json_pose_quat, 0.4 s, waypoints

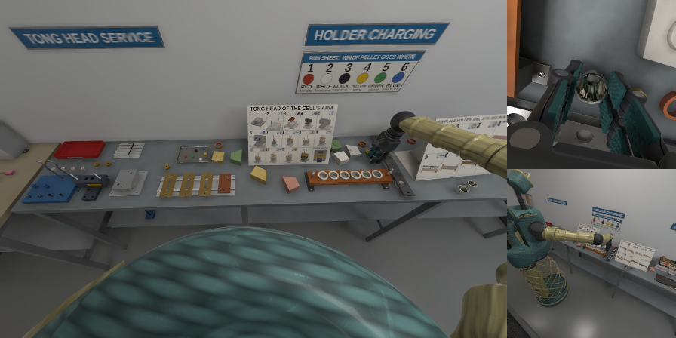R 861 -451 891, -2 -1 -100, 96 26 -2, 33. Base. Camera 122 16 1637, 57 14 -81, 23 -97 0
{"arm": {"position": [0.861, -0.451, 0.891], "rotation": [0.004, -0.607, -0.794, 0.008], "gripper": 0.033}, "base": [0.000, 0.000, 0.000]}

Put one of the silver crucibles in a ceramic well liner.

{"arm": {"position": [0.852, -0.437, 0.942], "rotation": [0.004, -0.608, -0.794, 0.008], "gripper": 0.029}}
